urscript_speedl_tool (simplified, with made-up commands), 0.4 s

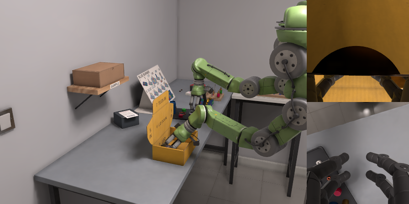R 249 548 1512, 0 100 0, -61 0 -79, 28, tips 19 -22 146, 18 22 146, -18 22 147, -18 -22 147. L 59 622 1204, -62 74 26, -40 0 -92, 73, tips 18 47 147, 18 -42 147, -18 -31 146, -18 31 146. Base. Camera 1525, -1 31 95, 100 2 0

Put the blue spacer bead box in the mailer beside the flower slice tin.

right: speedl(in_tool([0.000, 0.000, 0.000, 0.00, 0.00, 0.00]), a=5)
right: rq_move(197)
right: set_thumb([0.000, 0.000, 0.000])
right: set_index([0.000, 0.000, 0.000])
right: set_middle([0.000, 0.000, 0.000])
right: set_ring([0.000, 0.000, 0.000])
left: speedl(in_tool([0.017, 0.001, 0.020, 0.00, 0.00, 0.00]), a=5)
left: rq_move(138)
left: set_thumb([0.000, 0.005, 0.000])
left: set_index([0.000, -0.011, 0.002])
left: set_middle([0.000, -0.007, 0.003])
left: set_ring([0.000, 0.006, 0.003])
set_base([0.000, 0.000, 0.000])
